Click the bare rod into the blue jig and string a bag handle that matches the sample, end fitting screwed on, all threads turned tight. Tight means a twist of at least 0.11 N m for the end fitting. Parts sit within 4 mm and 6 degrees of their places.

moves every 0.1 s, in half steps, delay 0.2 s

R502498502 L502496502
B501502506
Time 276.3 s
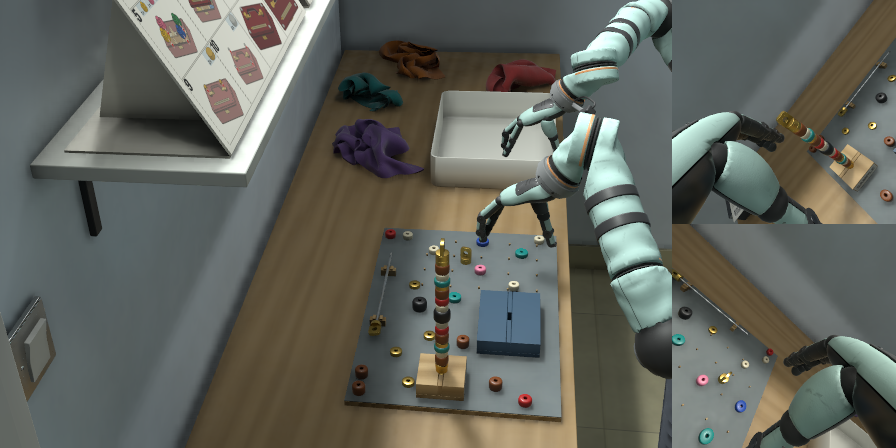C532 R578726663500600500405500531081t513490603i518589604m503590605e647681715 L556707565500600500595500469081t513510603i518411604m503410605e596706499

B503508521
R501496496 B506515537
B507519546
L498502488 B507518545
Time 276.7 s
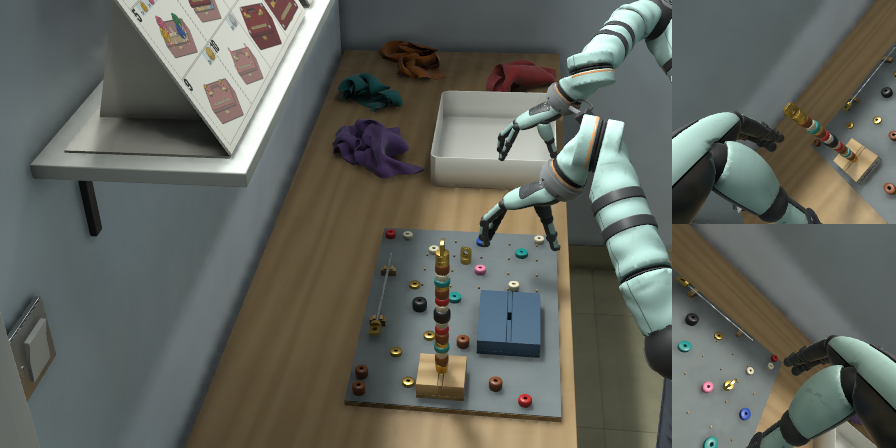C532 R574726657500600500404500527081t513490603i518589604m503590605e643681713 L557707558500600499596500473081t513510603i518411604m503410605e598706495

B505513533
hold
hold
hold
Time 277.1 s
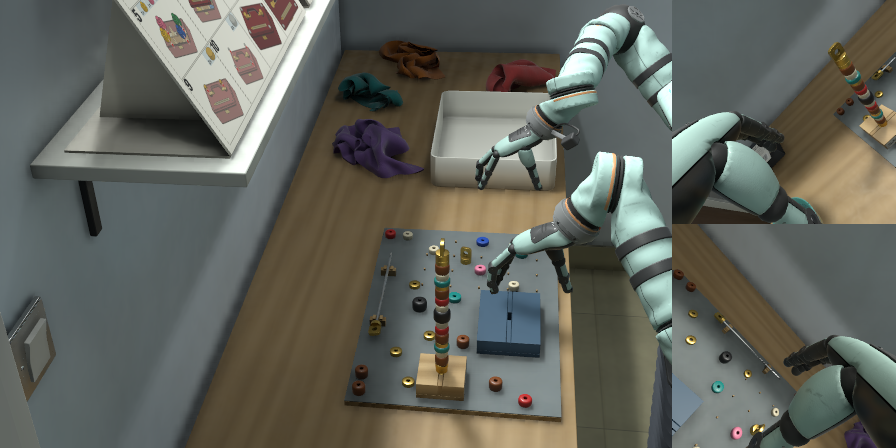C532 R563726635500600501401500516081t513490603i518589604m503590605e624681699 L557708535501600501599500484081t513510603i518411604m503410605e608706478

hold
hold
hold
hold
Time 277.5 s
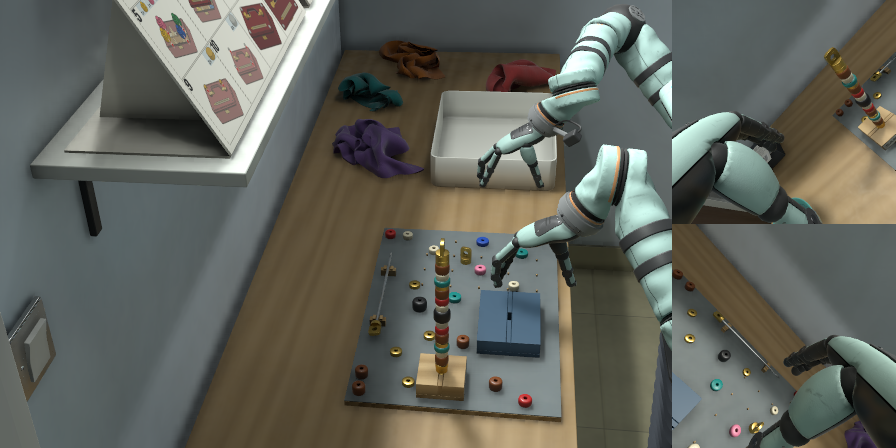C532 R564726637500600500401500516081t513490603i518589604m503590605e624681699 L558707537500600500599500484081t513510603i518411604m503410605e608706478

hold
hold
hold
hold
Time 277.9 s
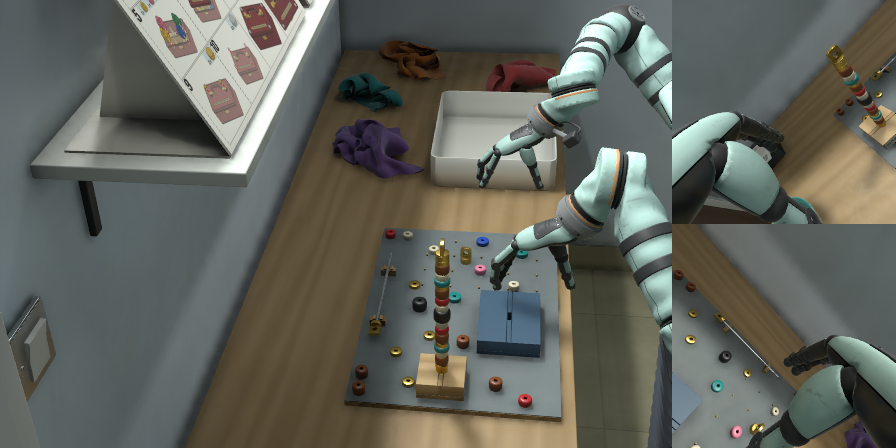C532 R564726637500600500401500516081t513490603i518589604m503590605e624681699 L558707537500600500599500484081t513510603i518411604m503410605e608706478

R504498497498500498500
R509502494491502496500
R514506489482502493500e500510510
R519510484471504489500e503512514
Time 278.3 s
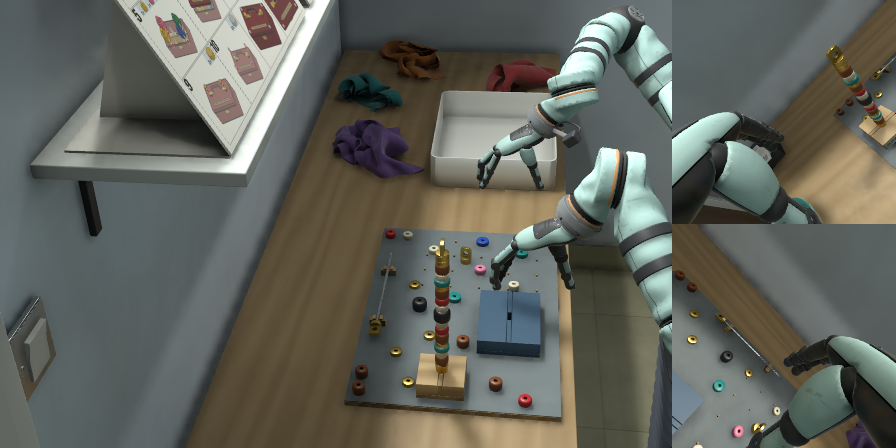C532 R565727636502600497401502517081t513490603i518589604m503590605e624681699 L557707536500600500599500484081t513510603i518411604m503410605e608706478

R524510477462508483500e504518520
R531508468453510478500e504522524
R536502463444514474500e507526527
R539492458435518468500e510528531
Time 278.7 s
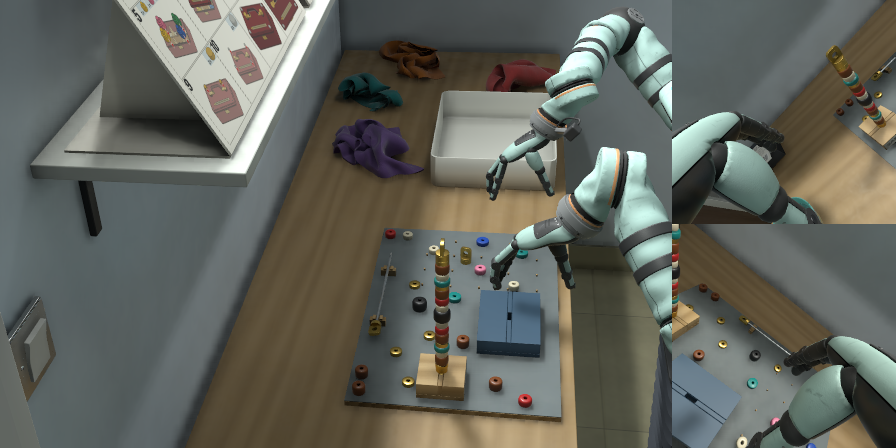C532 R569729631511596475403516519081t513490603i518589604m503590605e625683702 L558707537500600500599500484081t513510603i518411604m503410605e608706478

R540478456425524461500e513534534
R539462458418532455500e519536537
R532446465413538447500e524538538
R520428476408542442500e528538538
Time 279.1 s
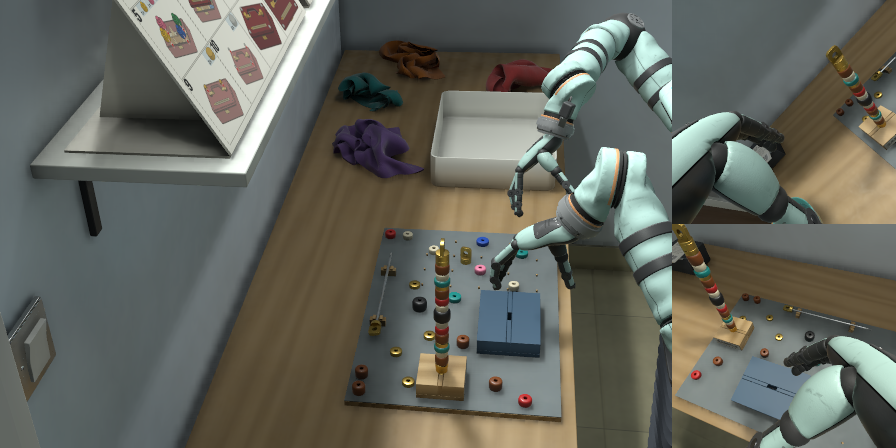C532 R579724618525560424418554516081t513490603i518589604m503590605e629691710 L558707537500600500599500484081t513510603i518411604m503410605e608706478

R506414491402548435500e531538535
R490406512400554425500e537538536
R473406540397556420500e543536533
R455416565396560416500
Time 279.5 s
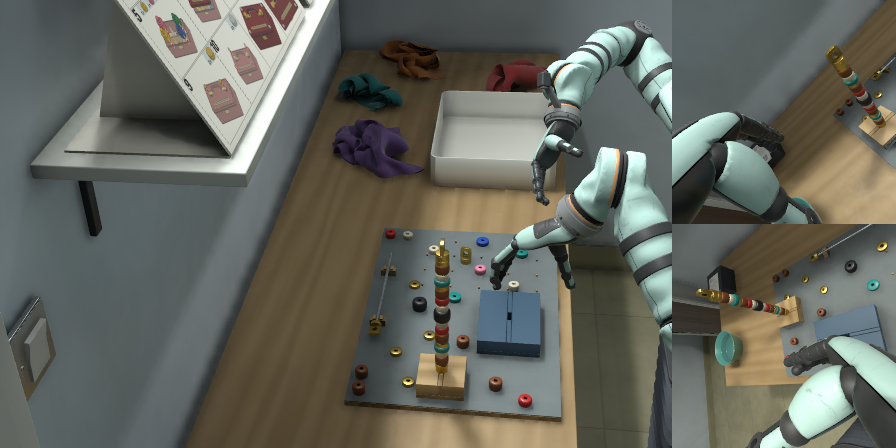C532 R580708614508496400450586492081t513490603i518589604m503590605e634696716 L558707537500600500599500484081t513510603i518411604m503410605e608706478

R444434592396562412500
R440460613395562410500
R443490629395564408500
R451520640397564408500
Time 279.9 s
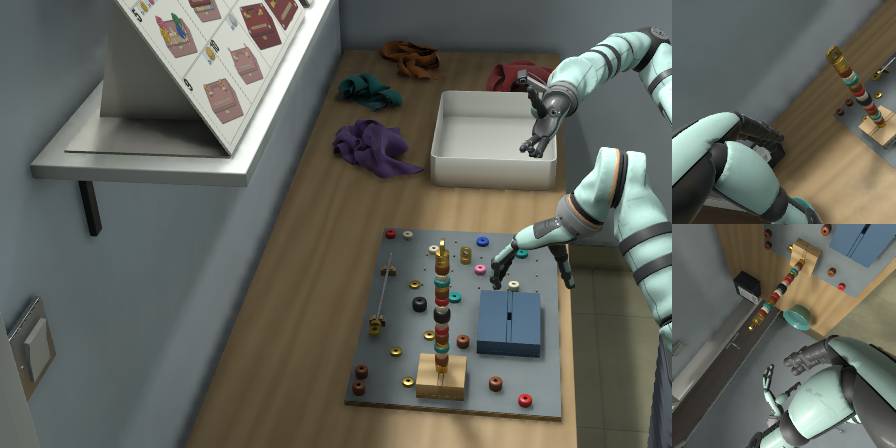C532 R565689635437443447493572431081t513490603i518589604m503590605e648704724 L558707537500600500599500484081t513510603i518411604m503410605e607706478

R466548643400566411500
R487570637402568415500
R507586623403568419500
R526594607404568423500
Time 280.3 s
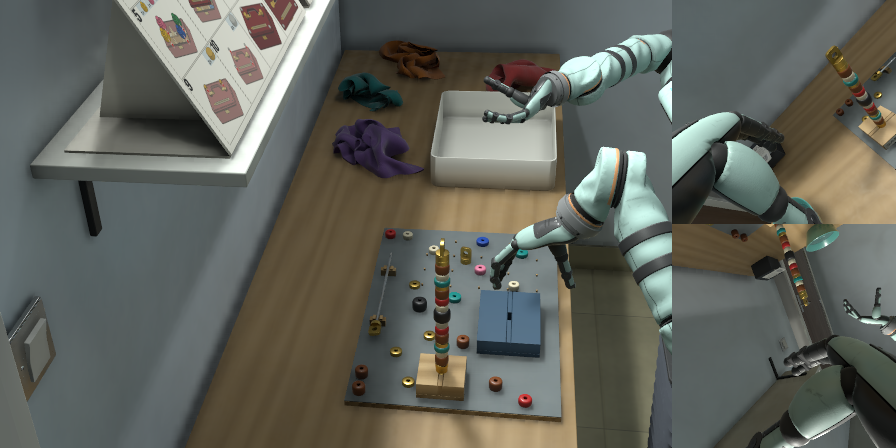C532 R556698664403480512484518403081t513490603i518589604m503590605e658706726 L558707537500600500599500484081t513510603i518411604m503410605e607706478

R541592588405566429500e536494495
R552584570410566436500e529490494
R559574552415568441500e523490494
R562562535423566448500e515492493
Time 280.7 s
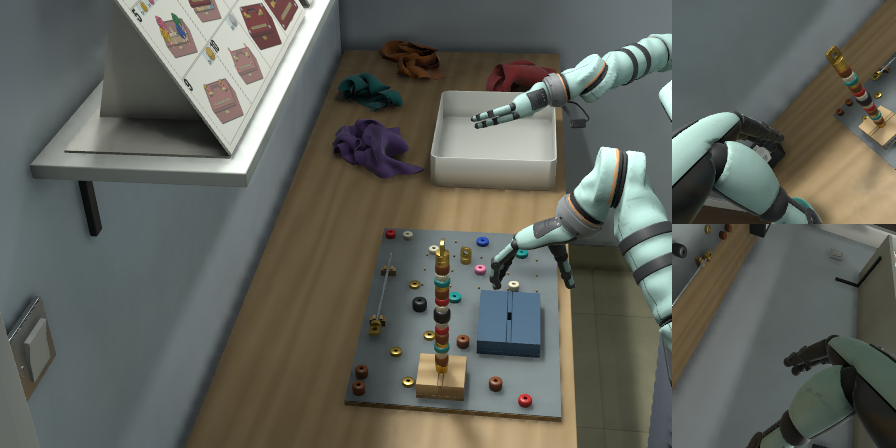C532 R564723689434561543431473433081t513490603i518589604m503590605e671706726 L558707537500600500599500484081t513510603i518411604m503410605e608706478

R559550521433562456500
R555538512444556462500
R552528506453550466500
R545520504462542473500
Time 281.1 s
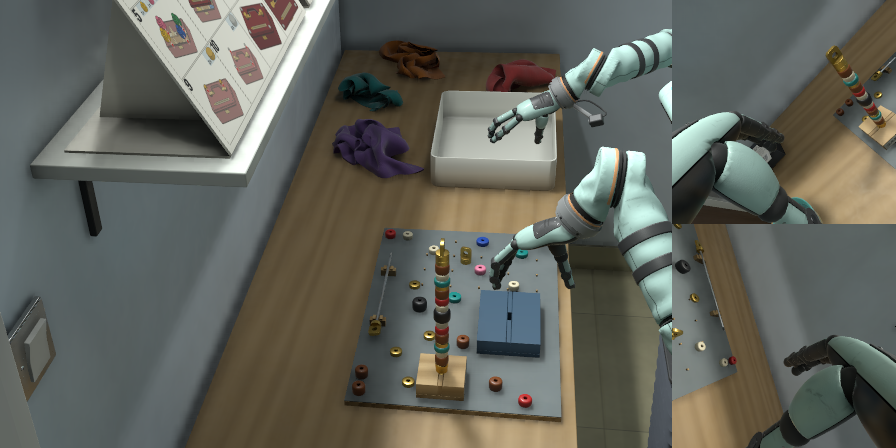C532 R577735693473593525405478480081t513490603i518589604m503590605e675704725 L557707537500600500599500484081t513510603i518411604m503410605e607706478

R535512500472534479500
R526508499481526483500
R518504499488516488500
R510500500495508493500
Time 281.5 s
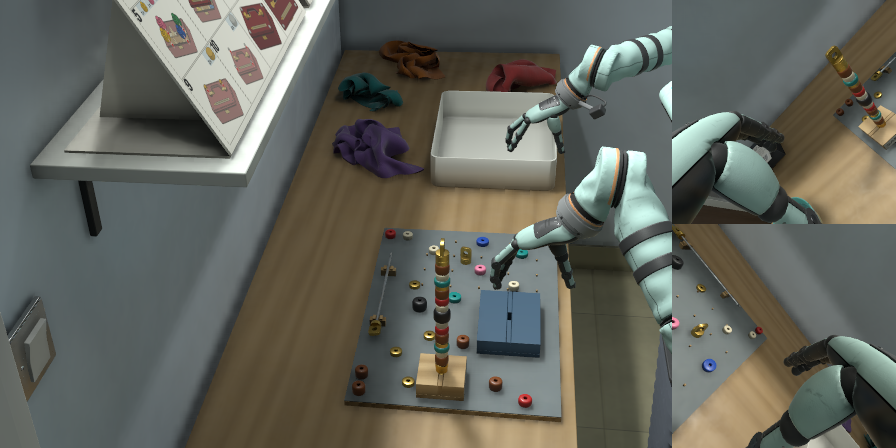C532 R586740693496600504401495513081t513490603i518589604m503590605e677703724 L558707537500600500599500484081t513510603i518411604m503410605e607706478

R504498499498502498500
hold
hold
hold
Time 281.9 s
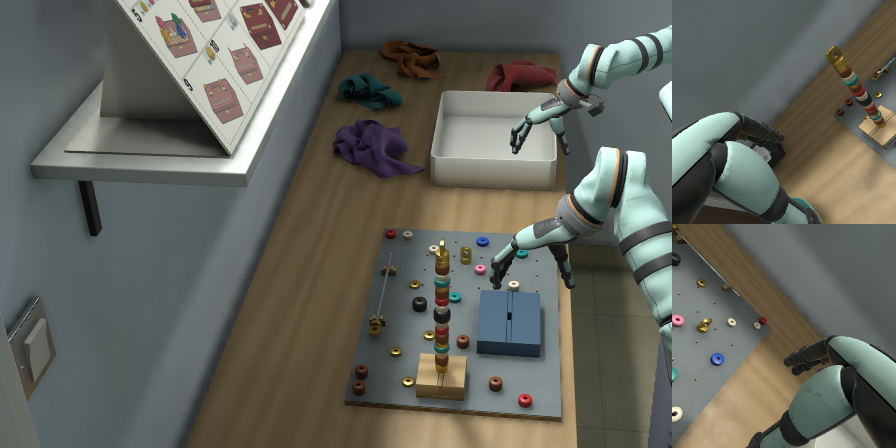C532 R588741693500600500402500518081t513490603i518589604m503590605e677703724 L558707537500600500599500484081t513510603i518411604m503410605e607706478

hold
R504496499
R504494499
hold
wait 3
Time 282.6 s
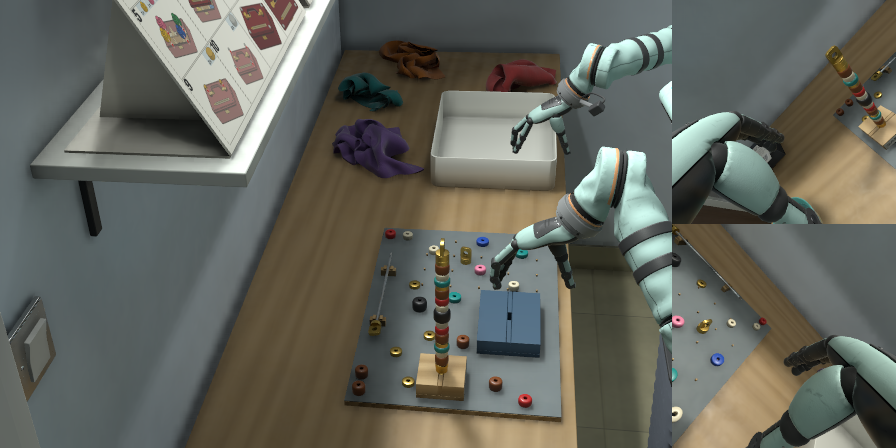C532 R588741693500600500402500518081t513490603i519589604m504590605e677703723 L558707537500600500599500484081t513510603i518411604m503410605e607706478

Ri501500500
Rm501500500
Ri502500500
Rm502500500
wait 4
R485504487t500504501i500492501m500495500
R468512473t500510501i500487501m500489500
R452518462t500511501i500486501m500488500
R445522456t500513500i500489500m500488500
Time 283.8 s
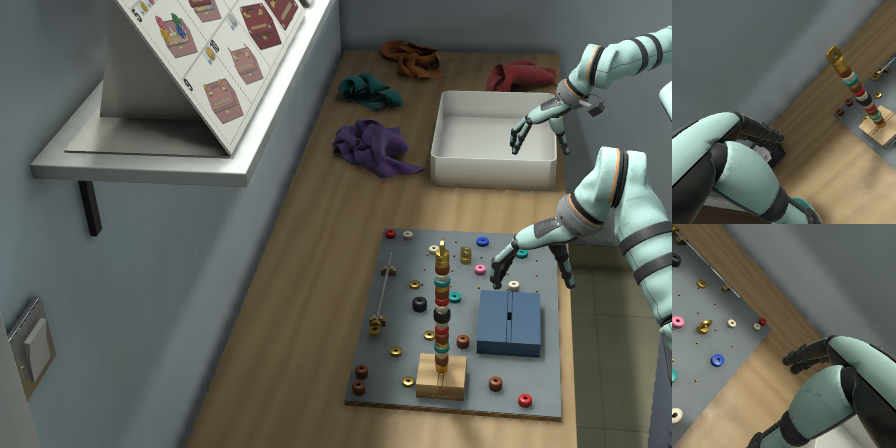C532 R587741692500600500402500518081t513490603i520587605m505589605e675703724 L558707537500600500599500484081t513510603i518411604m503410605e607706478

R442524452500498500500t500511500i500489500m500488500
R442522452t500512500i500489500m500488500
R444522452t500513500i500489500m500488500
R444522452t500511500i500488500m500488500
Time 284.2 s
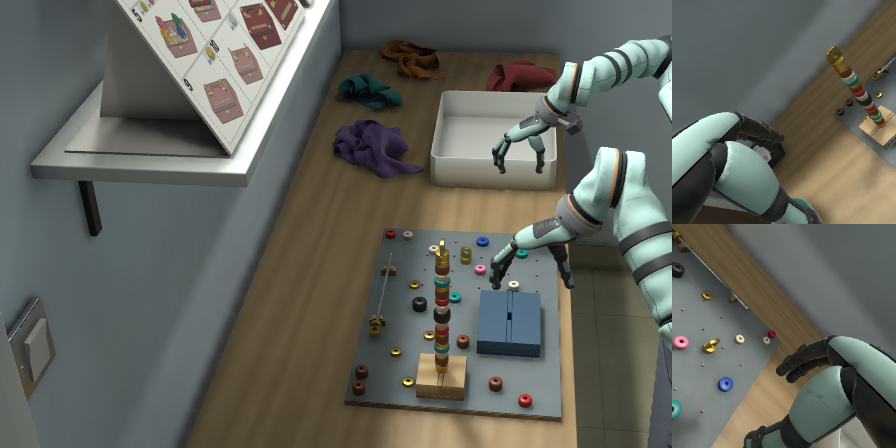C532 R575746683501600500402501518055t513505605i520571606m505574605e654710727 L557707537500600500599500484081t513510603i518411604m503410605e607706478

R444522452500498502500t500510500i500494500m500488500
R444522450t500509500i500494500m500495500
R442522450t500503500i500496500m500495500
R444522452t500504500
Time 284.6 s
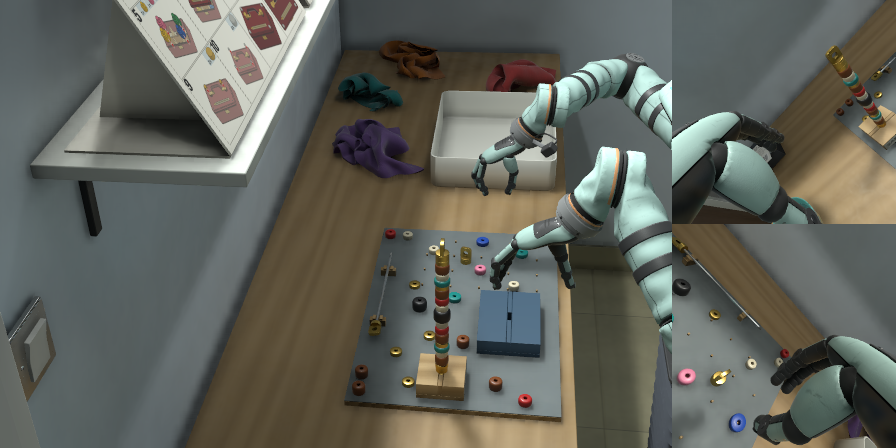C532 R562752672501600500401501517028t513518605i520558606m505559605e634718724 L558707537500600500599500484081t513510603i518411604m503410605e607706478

R444520452t500503499i500497499m500497499
R444520450t501512497i499494498m500493498
R446520449t500502500i500499500m500499500
R446520449i500502501m500501501
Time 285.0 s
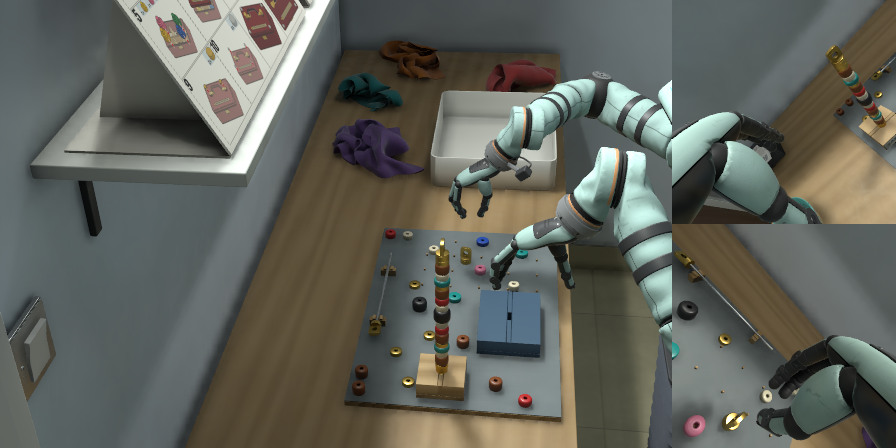C532 R547758660501600500401501517017t513524604i520553605m505554605e614725713 L557707537500600500599500484081t513510603i518411604m503410605e608706478

R444520450500498502500m500503501
R444518450
R446518449
R446518449t500499500
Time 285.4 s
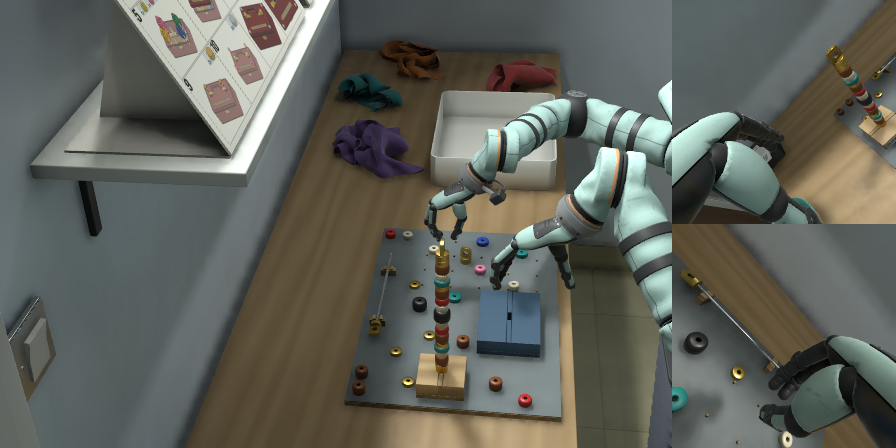C532 R536762650501600500401501516015t513526604i520554606m505554605e605729704 L557707537500600500599500484081t513510603i518411604m503410605e608706478

R446520449
R444522452
R445524456
R445526459
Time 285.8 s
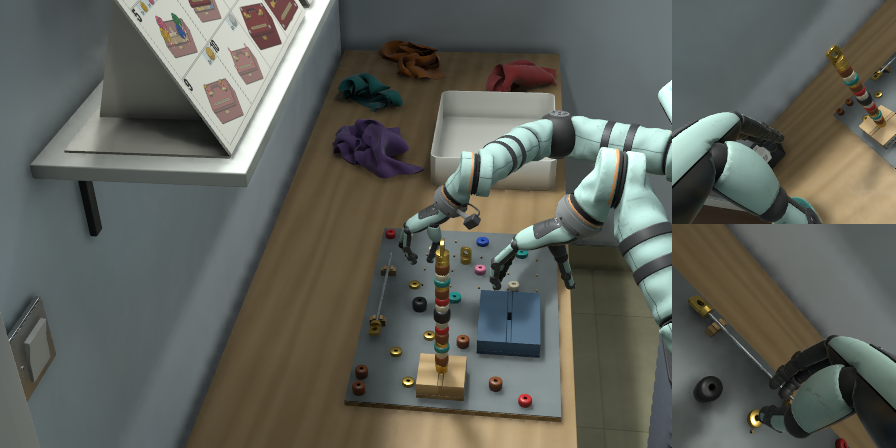C532 R522768636501600500401501516017t513525604i520554606m505554605e594733686 L557707536500600500599500484081t513510603i518411604m503410605e608706478

R454530470
R466528484
R483516495
hold
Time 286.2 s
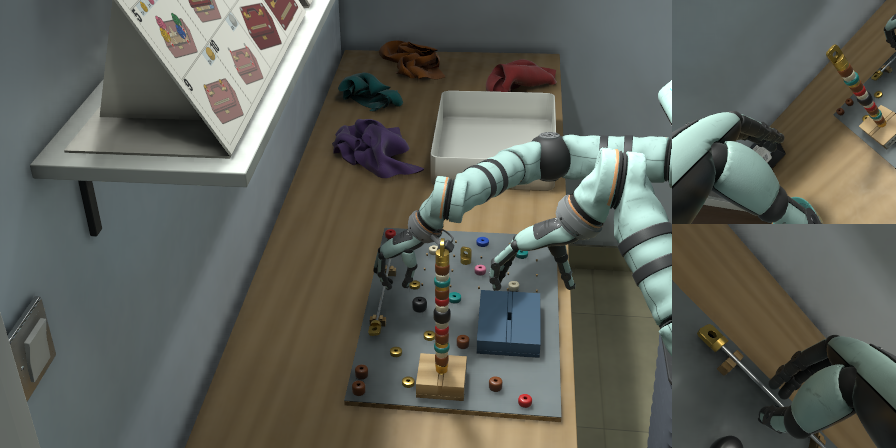C532 R511774628502600501401501516017t513525604i520554606m505554605e590736675 L557707536500600500599500484081t513510603i518411604m503410605e608706478

hold
R503496504
hold
hold
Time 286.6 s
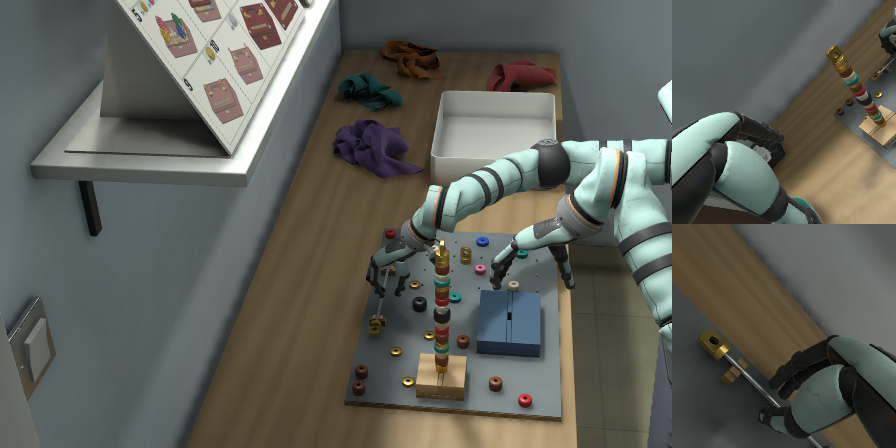C532 R509776628501600500401501516017t513525604i520554606m505554605e589737673 L558707536500600500599500484081t513510603i518411604m503410605e608706478

hold
R503496504
hold
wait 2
R488508502
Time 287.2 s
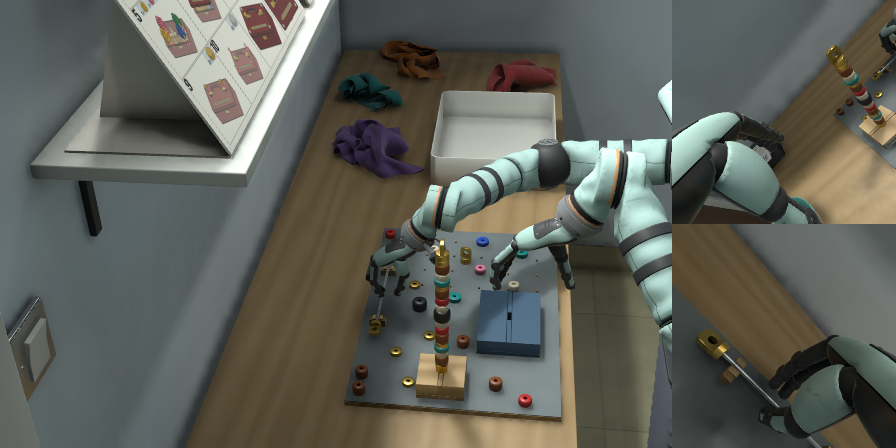C532 R509776628500600500401500516017t513525604i520554606m505554605e589737673 L557707536500600500599500484081t513510603i518411604m503410605e608706478

R478520504
R482528503
R490530502
R496518501
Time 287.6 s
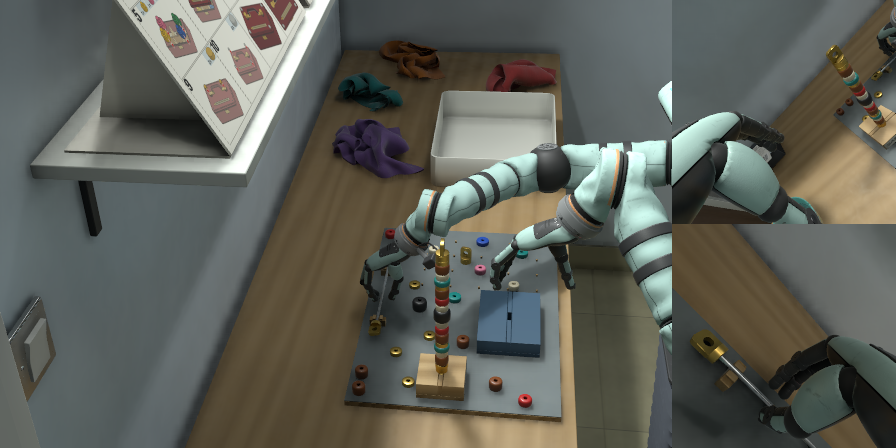C532 R505780628501600500401501516017t513525604i520554606m505554605e589738671 L557707536500600500599500484081t513510603i518411604m503410605e608706478

hold
R504498501500500502500
hold
hold
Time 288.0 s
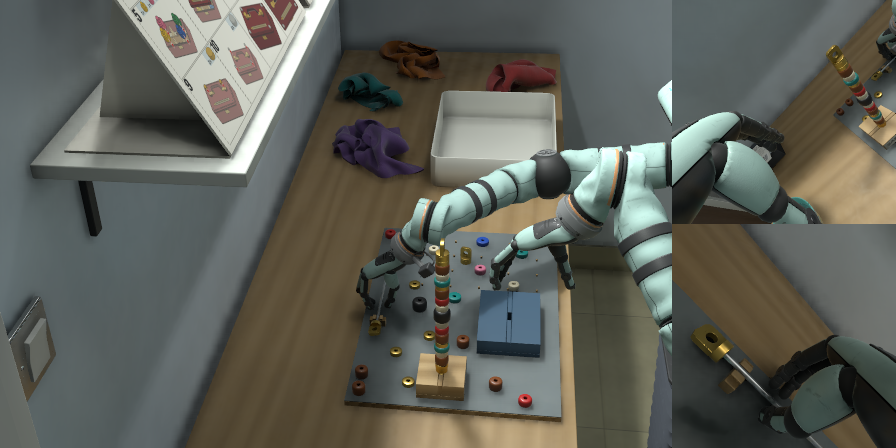C532 R504784628500600500401500516017t513525604i520554606m505554605e589740669 L558707536500600500599500484081t513510603i518411604m503410605e608706478

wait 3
R504496501
hold
hold
Rt500503500i500496500m500497500
Rt500505500i500494500m500495500
Rt500505500i500493500m500495500
Rt500505500i500493499m500495500
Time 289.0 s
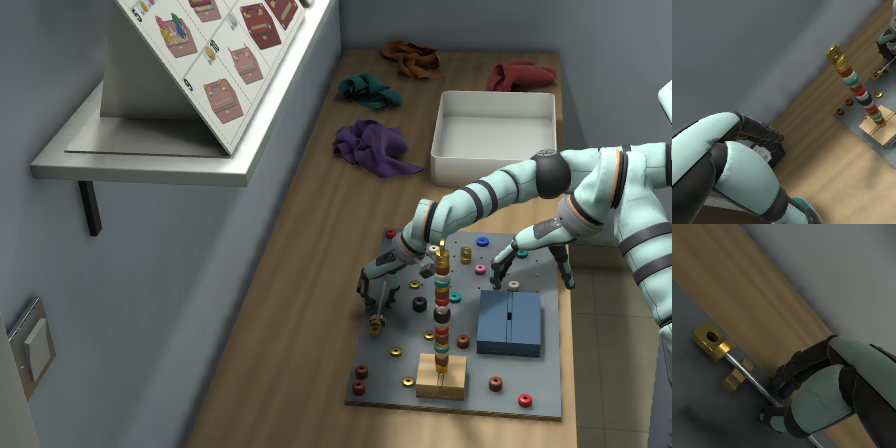C532 R504784628500600500401500516016t513525604i520554606m505554605e589740669 L557707536500600500599500484081t513510603i518411604m503410605e608706478

Rt500505500i500493499m500495500
Rt500505500i500494500m500495500
Rt500500499i500499500m500495500
Rt500504499i499498499m500499499
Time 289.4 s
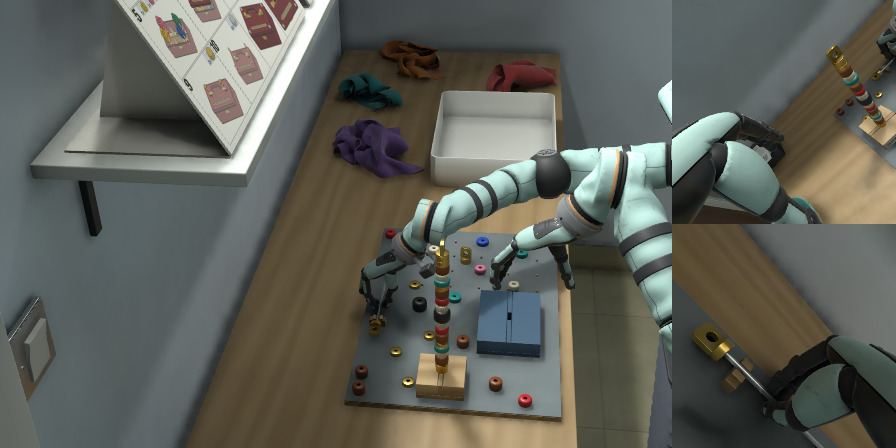C532 R504784628500600500401500516003t513531605i520546606m505547606e589740669 L557707536500600500599500484081t513510603i518411604m503410605e608706478

Rt501508497i499496498m500498498
Rt501510497
R504494501t501510497i499495498m499497498
R506482501505494503500
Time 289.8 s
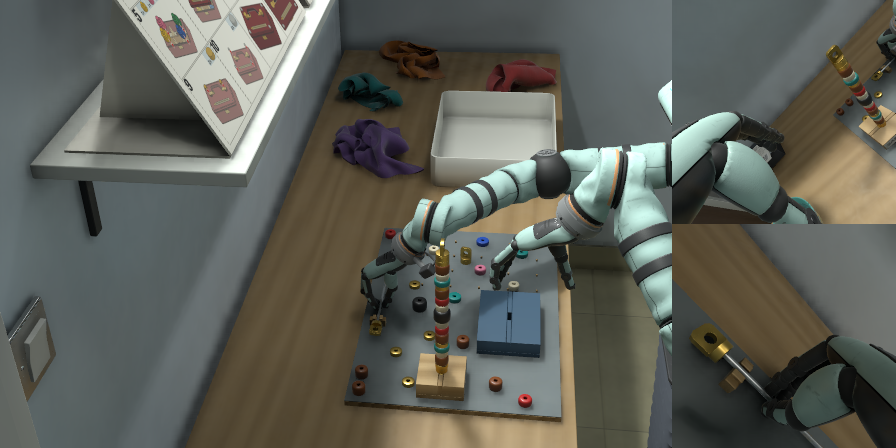C532 R504784628500600500401500516002t513531605i520545606m506545605e589740669 L557707536500600500599500484081t513510603i518411604m503410605e608706478

R510470500510488508500
R514466499514480512500
R516466499519476515500
R518470499521474516500
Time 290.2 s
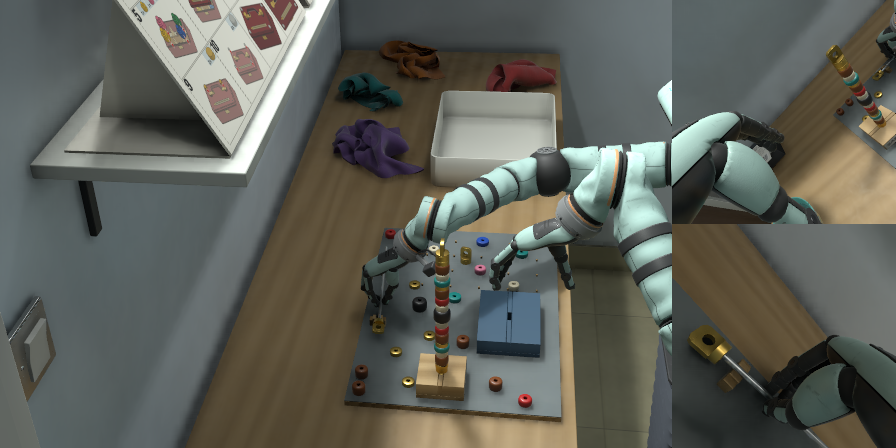C532 R505780628496600505401495509001t513532604i520545605m505546605e589739672 L557707536500600500599500484081t513510603i518411604m503410605e608706478

R518474499521474514500
R520476498521474514500
R520476498521474516500
R522478498521474516500
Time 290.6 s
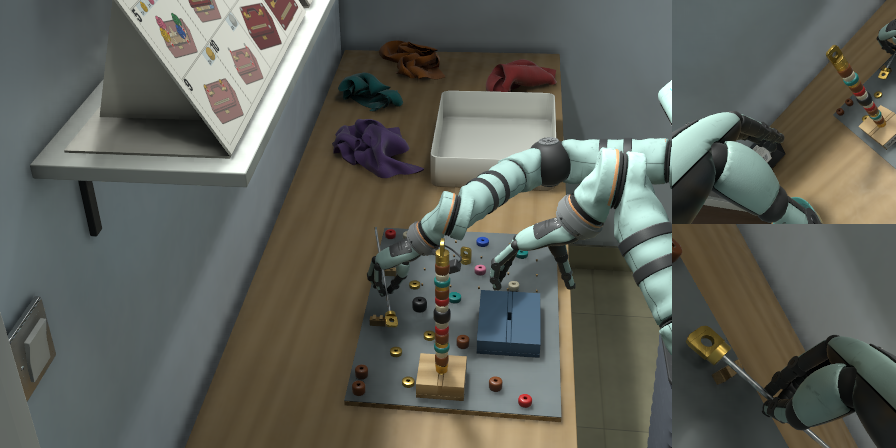C532 R508774628482596519402484488001t513532604i520545605m505546605e591737678 L557707536500600500599500484081t513510603i518411604m503410605e608706478

R522480498521474516500
R522480498521474516500
R524480496521474516500
R526482495521476516500e508490521
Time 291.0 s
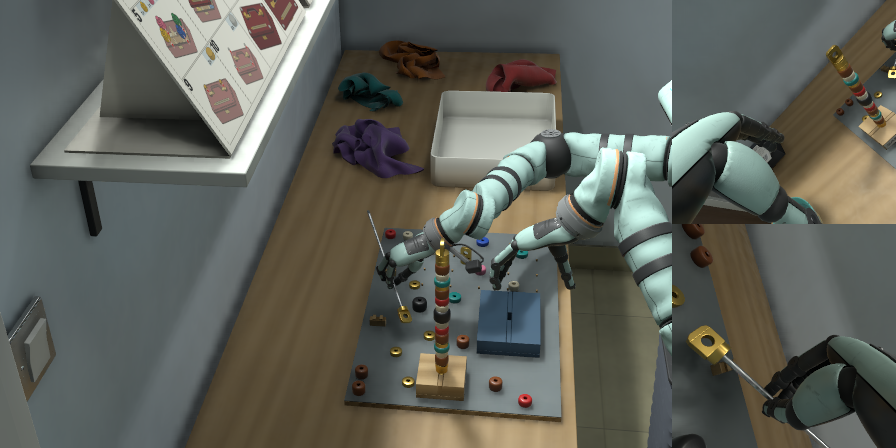C532 R512770627464589529410475465001t513532604i520545605m505546605e593737684 L557707536500600500599500484081t513510603i518411604m503410605e608706478

R526482495521476516500e510488520
R526482495519474517500
R528484495519474517500
R529484494521474516500
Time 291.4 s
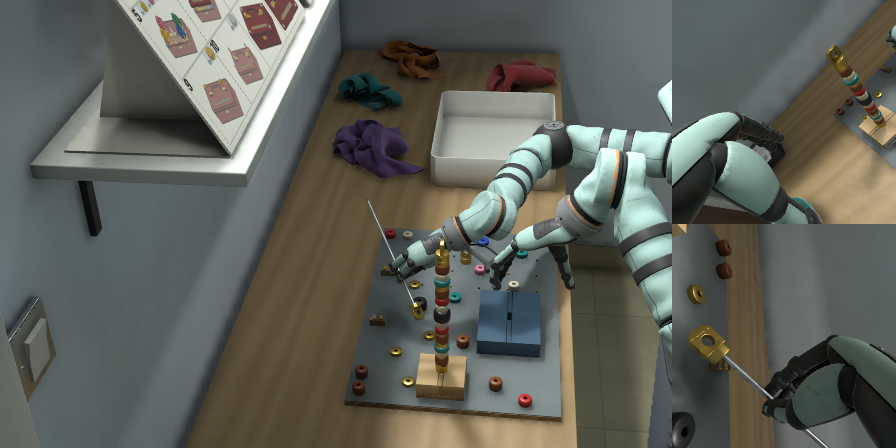C532 R515767626450579534420472447001t513532604i520545605m505546605e594735688 L557707536500600500599500484081t513510603i518411604m503410605e608706478

R529482492521474516500
R531482490522474518500
R533484492520476519500
R535484489519476517500
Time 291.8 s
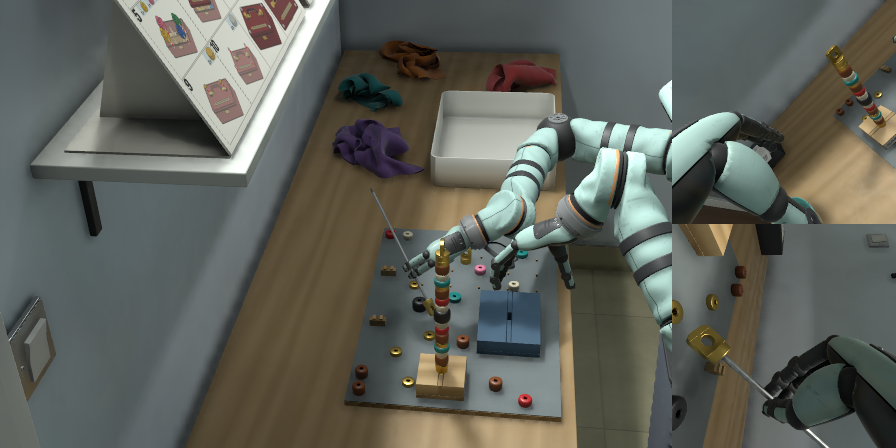C532 R521762624431564534439473426001t513532604i520545605m505546605e598733695 L557707536500600500599500484081t513510603i518411604m503410605e608706478

R537484489521474516500
R540482486522474518500e512486518
R544482484520476519500e512486518
R549482480520476519500e509488515
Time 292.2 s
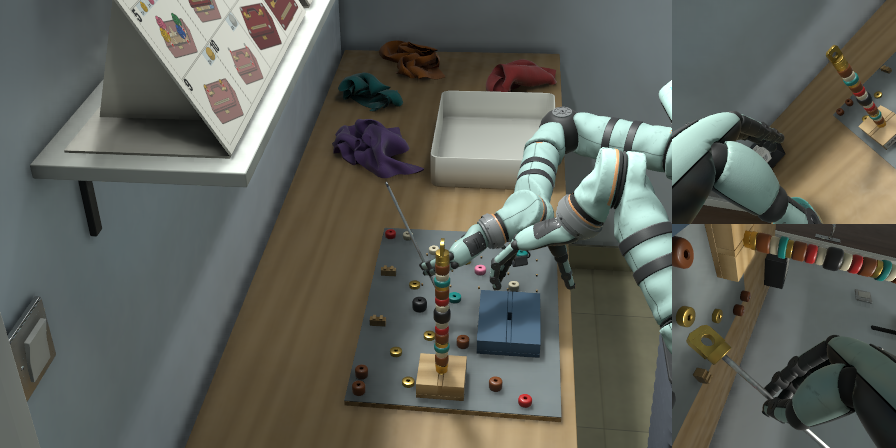C532 R528759622419551529455478413001t513532604i520545605m505546605e600732698 L557707536500600500599500484081t513510603i518411604m503410605e608706478

R555482479522476518500
R561482476522476518500
R566482473522476520500
R572486472522478520500
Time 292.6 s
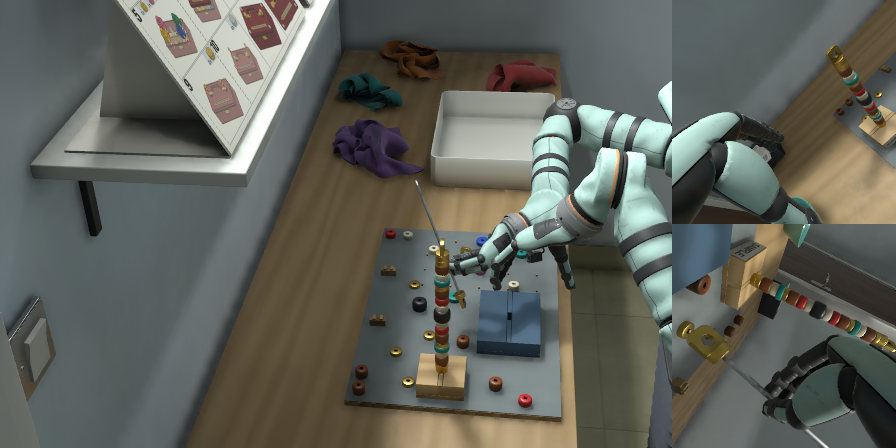C532 R539755617407532518477489403001t513532604i520545605m505546605e603729702 L557707536500600500599500484081t513510603i518411604m503410605e607706478

R574488472524480520500e499490496
R573496476524480520500e499492494
R566506481524482520500e497500494
R547520489519486517500e495512497
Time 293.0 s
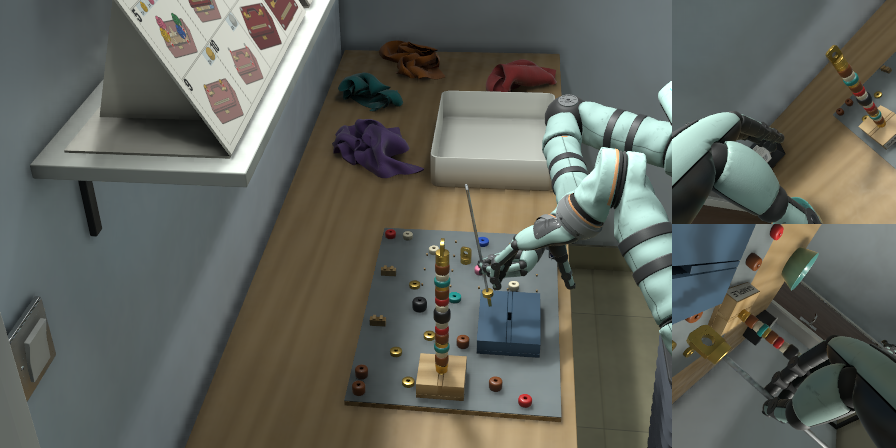C532 R553753611402517508493503400001t513532604i520545605m505546605e603728702 L557707537500600500599500484081t513510603i518411604m503410605e608706478

R526526495514490512500
R512516498507494507500
R506502499
hold
